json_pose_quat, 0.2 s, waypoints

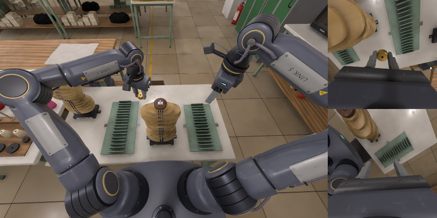R 359 -196 421, 8 14 -99, 86 -51 0, 66. L 461 98 297, 0 0 -100, 37 93 0, 31. Base. Camera 44 -4 788, 56 -2 -83, -3 -100 0
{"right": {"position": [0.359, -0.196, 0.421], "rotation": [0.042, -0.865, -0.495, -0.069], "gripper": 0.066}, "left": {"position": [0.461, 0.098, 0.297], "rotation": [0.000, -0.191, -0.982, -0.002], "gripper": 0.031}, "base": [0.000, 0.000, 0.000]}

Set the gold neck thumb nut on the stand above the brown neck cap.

{"right": {"position": [0.359, -0.209, 0.420], "rotation": [0.040, -0.855, -0.513, -0.066]}, "left": {"position": [0.437, 0.076, 0.344], "rotation": [0.000, -0.118, -0.993, -0.002], "gripper": 0.000}}
